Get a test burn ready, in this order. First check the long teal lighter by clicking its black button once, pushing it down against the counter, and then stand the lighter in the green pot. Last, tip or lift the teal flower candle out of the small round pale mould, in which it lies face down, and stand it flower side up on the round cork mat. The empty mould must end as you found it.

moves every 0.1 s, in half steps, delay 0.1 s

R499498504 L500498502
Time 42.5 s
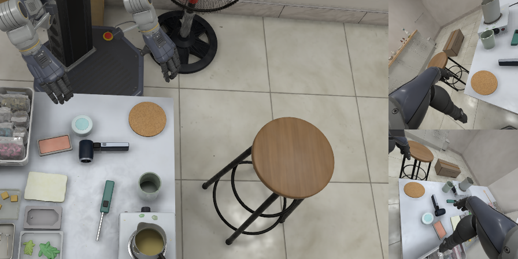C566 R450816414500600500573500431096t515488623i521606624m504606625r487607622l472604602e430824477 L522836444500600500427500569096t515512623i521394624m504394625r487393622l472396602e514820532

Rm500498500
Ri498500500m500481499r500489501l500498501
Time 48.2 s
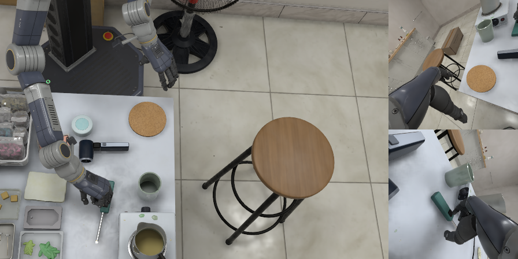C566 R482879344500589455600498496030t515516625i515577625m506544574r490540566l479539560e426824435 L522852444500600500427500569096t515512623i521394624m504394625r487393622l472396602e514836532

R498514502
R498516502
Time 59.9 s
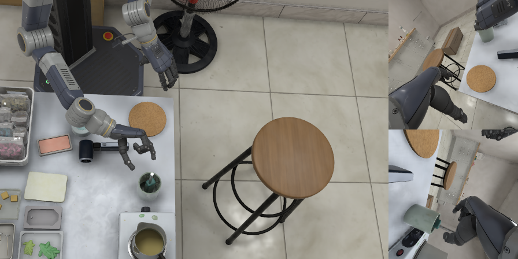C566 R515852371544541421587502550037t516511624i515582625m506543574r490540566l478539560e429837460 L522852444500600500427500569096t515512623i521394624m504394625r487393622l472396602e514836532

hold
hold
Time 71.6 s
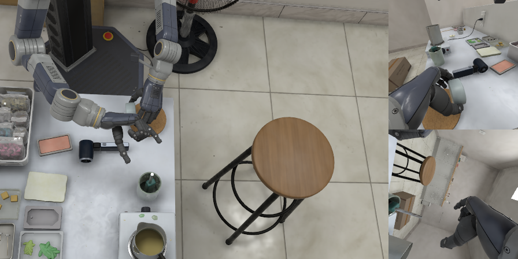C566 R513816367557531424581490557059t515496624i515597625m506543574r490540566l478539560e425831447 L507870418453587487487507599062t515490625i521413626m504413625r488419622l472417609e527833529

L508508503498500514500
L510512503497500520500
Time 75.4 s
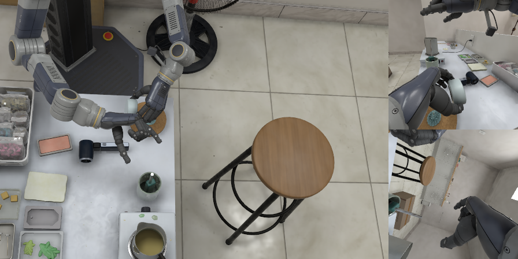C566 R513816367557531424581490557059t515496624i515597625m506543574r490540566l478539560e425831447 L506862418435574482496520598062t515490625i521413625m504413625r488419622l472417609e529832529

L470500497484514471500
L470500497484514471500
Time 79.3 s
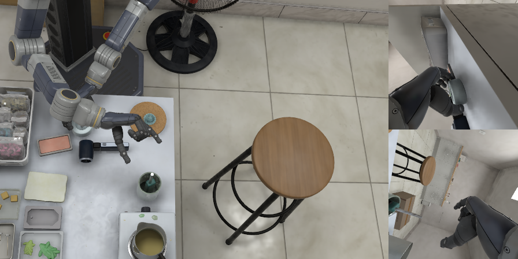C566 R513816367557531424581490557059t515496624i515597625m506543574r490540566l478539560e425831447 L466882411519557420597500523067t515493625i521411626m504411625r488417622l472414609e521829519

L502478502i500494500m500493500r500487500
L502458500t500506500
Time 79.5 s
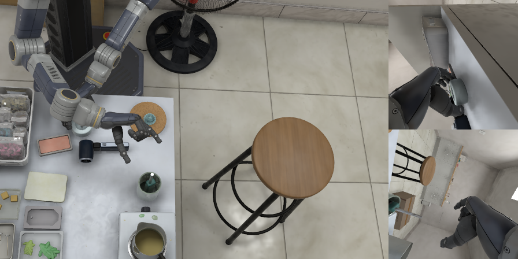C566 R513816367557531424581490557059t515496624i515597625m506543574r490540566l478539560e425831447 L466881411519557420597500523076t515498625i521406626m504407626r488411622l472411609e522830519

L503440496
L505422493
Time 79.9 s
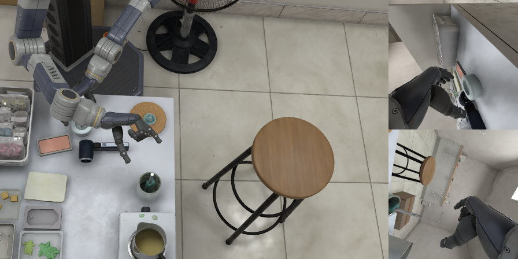C566 R513816367557531424581490557059t515496624i515597625m506543574r490540566l478539560e425831447 L467866409519557420597500523086t515504625i521403626m504403625r488402622l472404606e525829519

L512426490
L507446491
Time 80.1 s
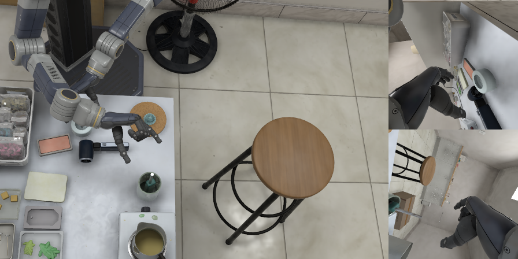C566 R513816367557531424581490557059t515496624i515597625m506543574r490540566l478539560e425831447 L468857408519557420597500523086t515504625i521402626m504403625r488402622l472404606e526827518

L505464495
L502482498
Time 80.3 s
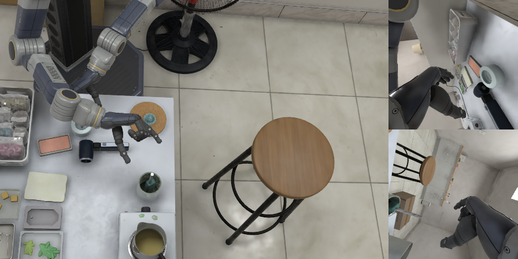C566 R513816367557531424581490557059t515496624i515597625m506543574r490540566l478539560e425831447 L469853407519557420597500523086t515504625i521402626m504403625r488402622l472404606e527827517

hold
hold
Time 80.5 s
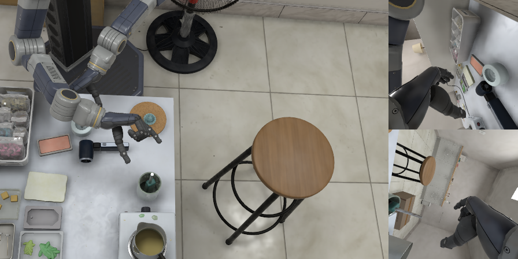C566 R513816367557531424581490557059t515496624i515597625m506543574r490540566l478539560e425831447 L469850406519557420597500523086t515504625i521402626m504403625r488402622l472404606e527826516

L499498504
hold
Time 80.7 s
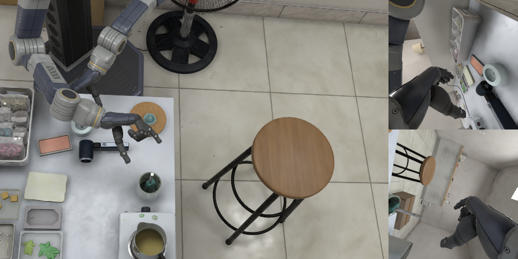C566 R513816367557531424581490557059t515496624i515597625m506543574r490540566l478539560e425831447 L469850406519557420597500523086t515504625i521402626m504403625r488402622l472404606e527826516

hold
hold
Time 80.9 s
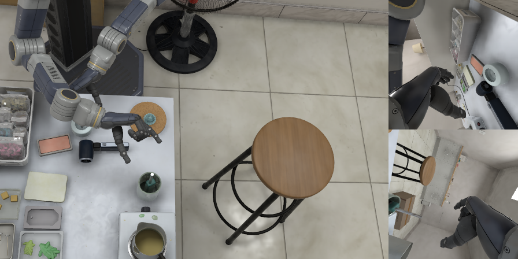C566 R513816367557531424581490557059t515496624i515597625m506543574r490540566l478539560e425831447 L469850406519557420597500523086t515504625i521402626m504403625r488402622l472404606e527826516

hold
hold
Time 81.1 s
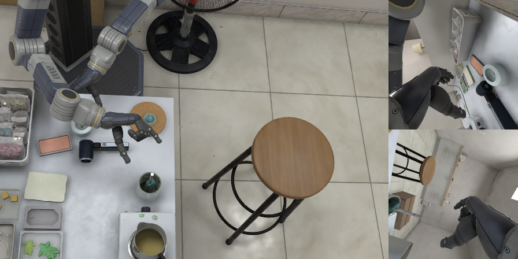C566 R513816367557531424581490557059t515496624i515597625m506543574r490540566l478539560e425831447 L469850406519557420597500523086t515504625i521402626m504403625r488402622l472404606e527826516

hold
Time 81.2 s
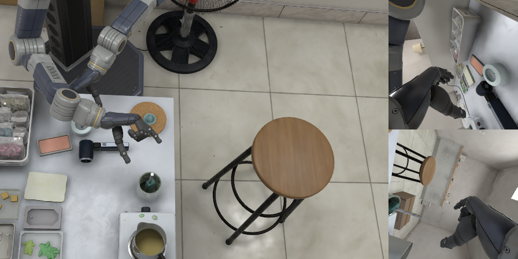C566 R513816367557531424581490557059t515496624i515597625m506543574r490540566l478539560e425831447 L469850406519557420597500523086t515504625i521402626m504403625r488402622l472404606e527826516

hold
hold
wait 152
done
